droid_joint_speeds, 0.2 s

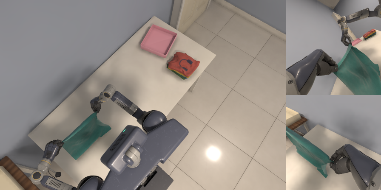R joints 28 28 -35 93 38 -91 14, 485 -113 285, -32 36 -88, 94 22 -26, 0, tips 15 42 122, 21 56 125, 4 54 125, -12 50 121, -28 53 109. L joints 59 22 -38 83 88 -87 -79, 478 191 313, 27 -56 -79, -34 71 -62, 0, tips 16 -42 126, 22 -51 126, 4 -51 127, -12 -47 121, -28 -49 109. Torso joints 778. Base. Camera -78 91 1747, 26 -32 -91, -74 -67 2

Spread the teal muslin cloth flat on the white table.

[-0.08, 0.12, 0.03, -0.29, 0.05, 0.22, -0.10, 1.00, 0.000, 0.000, 0.000, 0.000, 0.000, 0.000, 0.000, 0.000, 0.000, 0.000, 0.000, 0.000, 0.000, 0.000, 0.000, -0.22, 0.20, 0.02, -0.33, 0.09, 0.18, -0.12, 1.00, 0.000, 0.000, 0.000, 0.000, 0.000, 0.000, 0.000, 0.000, 0.000, 0.000, 0.000, 0.000, 0.000, 0.000, 0.000, 0.000, 0.000, 0.000, 0.00]
